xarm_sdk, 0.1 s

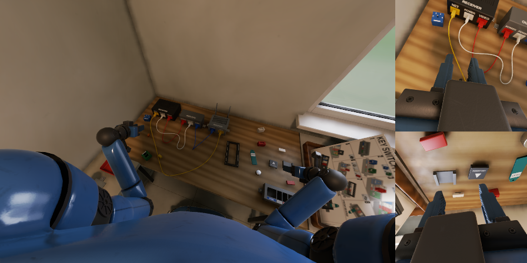R 425 -450 104, 49 0 -87, 0 100 0, 61. L 501 400 209, 74 1 -67, 0 -100 -1, 29. Base. Camera 106 5 788, 58 9 -81, 15 -99 0
right.set_servo_cartesian([425.4, -449.7, 104.1, 179.7, 29.6, -180.0])
right.set_gripper_position(551)
left.set_servo_cartesian([500.6, 399.5, 208.7, -179.4, -47.9, -0.3])
left.set_gripper_position(260)
base.move(0.0, 0.0, 0.0)

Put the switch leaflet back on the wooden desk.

right.set_servo_cartesian([423.7, -446.4, 106.7, 180.0, 29.7, -179.9])
left.set_servo_cartesian([498.6, 403.3, 208.0, -179.8, -48.0, 0.0])
base.move(8.9, -19.6, 0.7)
